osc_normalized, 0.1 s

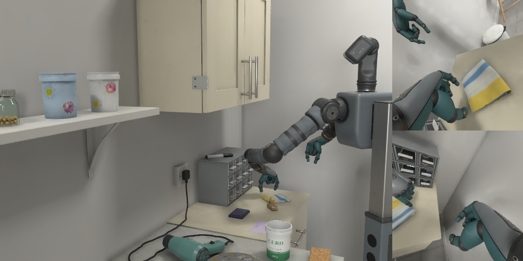R 379 26 173, -3 17 -98, 99 17 0, 20, tips 15 23 124, 15 71 126, 6 43 75, -10 40 66, -21 39 60. L 399 259 46, 29 -4 -96, -4 100 -6, 36, tips 16 -14 124, 21 -88 126, 6 -44 75, -10 -40 66, -21 -39 59. Camera -1285 1166 621, 94 -30 -15, -31 -95 -1

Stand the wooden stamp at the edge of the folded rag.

[0.000, 0.000, 0.000, 0.000, 0.000, 0.000, 0.59, 0.000, 0.000, 0.000, 0.000, 0.000, 0.000, 0.000, 0.000, 0.000, 0.000, 0.000, 0.000, 0.000, 0.000, 0.000, -0.022, 0.028, 0.019, -0.022, 0.044, 0.108, 0.23, 0.000, 0.000, 0.000, 0.000, 0.000, 0.000, 0.000, 0.000, 0.000, 0.000, 0.000, 0.000, 0.000, 0.000, 0.000]
